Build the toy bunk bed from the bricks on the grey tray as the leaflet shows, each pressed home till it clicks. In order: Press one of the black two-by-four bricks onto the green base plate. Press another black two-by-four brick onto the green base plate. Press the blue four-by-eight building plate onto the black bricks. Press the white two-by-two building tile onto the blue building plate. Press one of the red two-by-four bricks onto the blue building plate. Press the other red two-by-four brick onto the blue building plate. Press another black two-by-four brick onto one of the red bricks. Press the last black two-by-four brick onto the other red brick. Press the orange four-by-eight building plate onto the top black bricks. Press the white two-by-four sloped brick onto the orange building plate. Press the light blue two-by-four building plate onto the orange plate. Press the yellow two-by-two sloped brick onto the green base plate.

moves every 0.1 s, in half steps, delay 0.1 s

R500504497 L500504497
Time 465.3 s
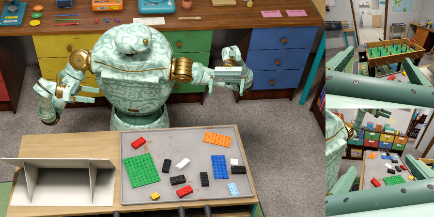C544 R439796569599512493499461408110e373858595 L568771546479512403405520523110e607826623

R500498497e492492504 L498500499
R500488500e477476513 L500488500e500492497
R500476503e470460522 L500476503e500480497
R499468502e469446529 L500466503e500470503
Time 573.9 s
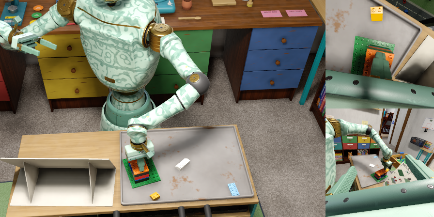C544 R392751584591512459467461414110e333793657 L486845511506598483405500468000e543761549

L491488527
L481494551
L473498571
L469502580
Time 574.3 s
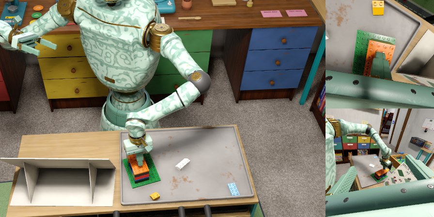C544 R392750585591512460467461414110e333793657 L483842519506598482405500468000e544760549

L473506569500500500500
L482508549
L492512525
L498516508
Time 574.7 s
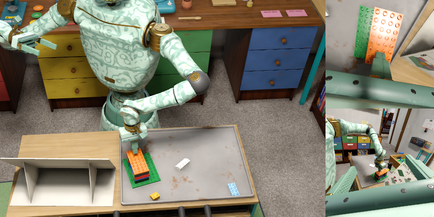C544 R392750585591512460467461414110e333793657 L478843533506598482405500468000e542760548

L501520498
L501524496
L501526496
L501526496502500501500
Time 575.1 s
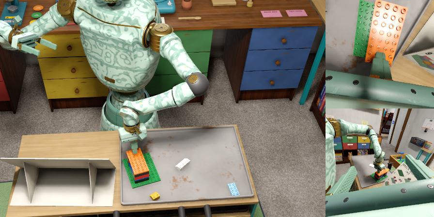C544 R392750585591512460467461414110e334793657 L478846534506598482405500468000e541762548

L501528496
L501526496
L501510496e493494496
L501496498
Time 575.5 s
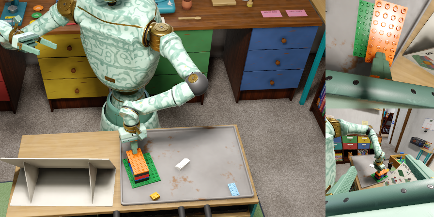C544 R392750585591512459467461414110e334794657 L478846534506598482405500468000e541761548

L501486498
L501482498
hold
L501500496
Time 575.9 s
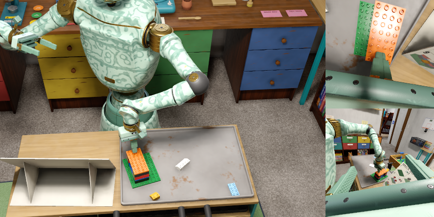C544 R392750585591512459467461414110e333793657 L478843534506598482405500468000e542760548

L501502496500500500500
hold
L501502498500500500540
L503494497496496499540
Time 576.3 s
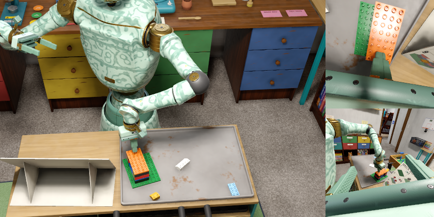C544 R392750585591512459467461414110e333793657 L478843534506598482405500468000e542760548

L508486494490494497540
L527482494484488492540
L550484495478482491500
L571490496477480488500
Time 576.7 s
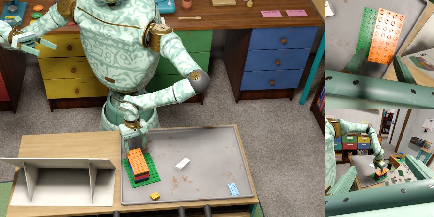C544 R392750585591512460467461414110e333793657 L482839533511596474408500461079e545758550

L588496495477482486500
L597504498477482486500
L603510500479482487500
L601518500480482485500e548524541
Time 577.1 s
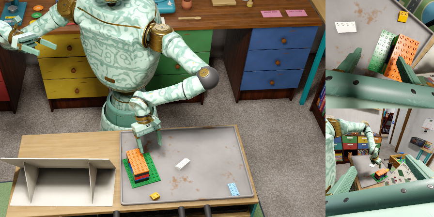C544 R392750585591512460467461414110e333793657 L501838533523588460414499449079e557760558

L601526500480482485500e538528540
L595538500480482483500e525524527
L585546498479482480500e509528511
L563550500480484483500
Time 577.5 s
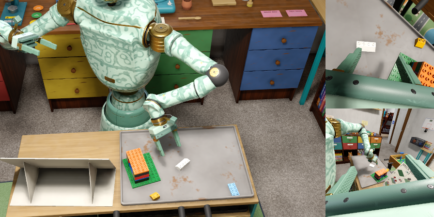C544 R392750585591512459467461414110e334793657 L522844533539578451422500437079e563766564

L542552499485486487500
L522544497490490491500
L509534499494494492500
L503520499497496497500
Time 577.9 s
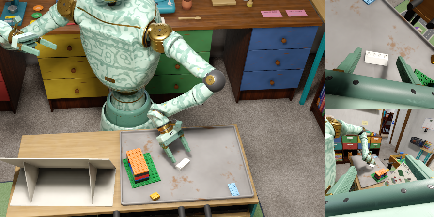C544 R392750585591512459467461414110e334793657 L530854533550569447428500431079e558771561

hold
hold
L509514490503500499500
L518524485
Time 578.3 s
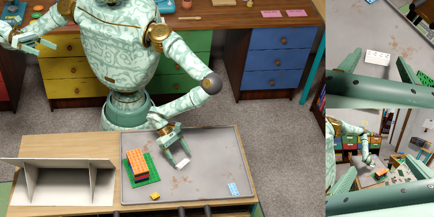C544 R392750585591512459467461414110e333793657 L530855533552568447429500430079e557772560

L515530486
L509532492
L504526495
L501520496
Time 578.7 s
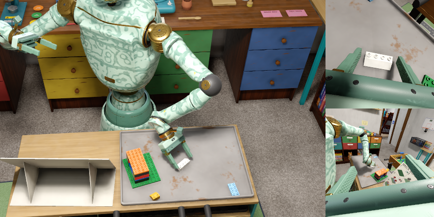C544 R392750585591512459467461414110e333793657 L533861531552568448429501430079e556774559

L501512498500498500500
hold
hold
hold
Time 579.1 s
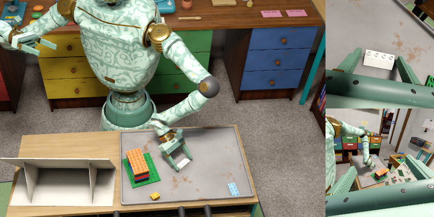C544 R392750585591512459467461414110e334793657 L532863531553568448430500429079e555775559

L501502496502500501460
L501504496502500501460
L501504498500500500460
L503504499500500500490
L501492496500502500490
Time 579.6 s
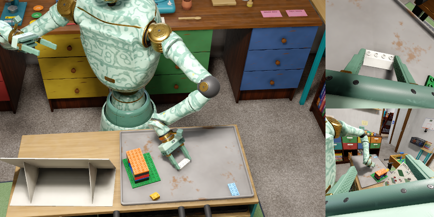C544 R392750585591512459467461414110e334793657 L532863531553568449430501429062e555775559

L501474496500502500490
L492450491500506500500
L479430487500512500500
L461426477500516500500
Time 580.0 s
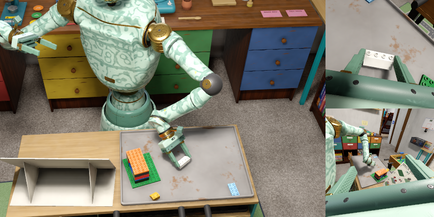C544 R392750585591512460467461414110e334793657 L531854530550568447427501432062e560770562

L445434467500518500500
L432450463500518500500
L421462459500518500500
L417472458500518500500
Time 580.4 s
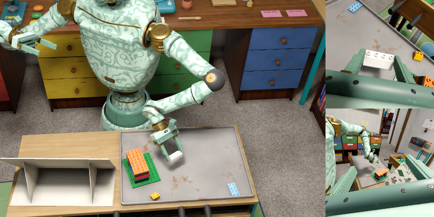C544 R392750585591512460467461414110e334793657 L518841524542568440418500442062e557768559

L414480455500518500500
L414490455500518500500
L411498456499520502500e437498460
L420506461499520502500
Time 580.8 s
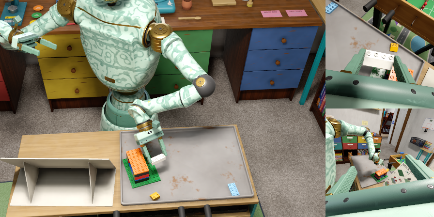C544 R392750585591512459467461414110e334793657 L498837516534568435411501454062e544768550

L435512468499522502500
L457520477501520503500
L481524487502512501500
L496522494500506500500
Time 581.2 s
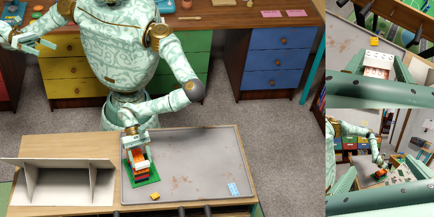C544 R392750585591512459467461414110e333793657 L486839510524568431406500467062e538770547

hold
L501506498
hold
hold
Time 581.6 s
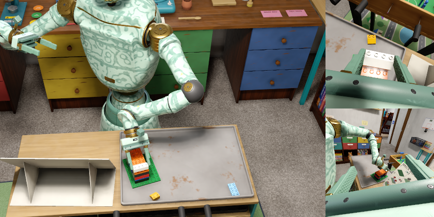C544 R392750585591512459467461414110e333793657 L485841510523568430405500469062e538770547

L504508499
L506512500501498498500
L504512499
L501512498
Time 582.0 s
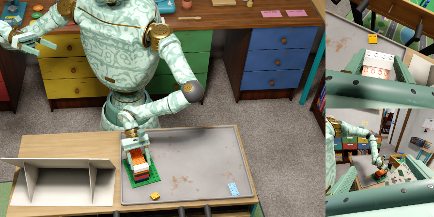C544 R392750585591512459467461414110e334793657 L486842511524568430405501468062e537771547

hold
L501506496502500501500
hold
hold
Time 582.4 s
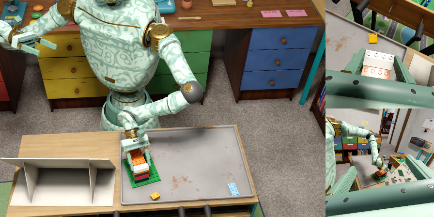C544 R392750585591512460467461414110e334793657 L486843510524568431405501468062e537771547

L501512496
L504520495502500501500
L504526495504500501500
L504530493
L504526493
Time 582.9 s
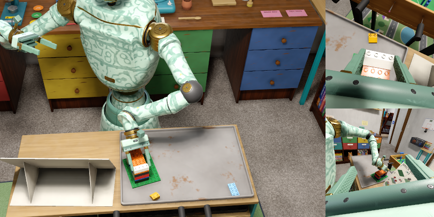C544 R392750585591512459467461414110e334793657 L486844510524568430405501468062e537772547

hold
L504516495
L503508497502500501500
L503506499
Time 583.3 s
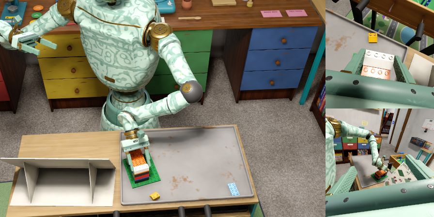C544 R392751585591512459467461414110e334793657 L486844510524567430405501468062e537772547

hold
hold
hold
L501506496502500501512
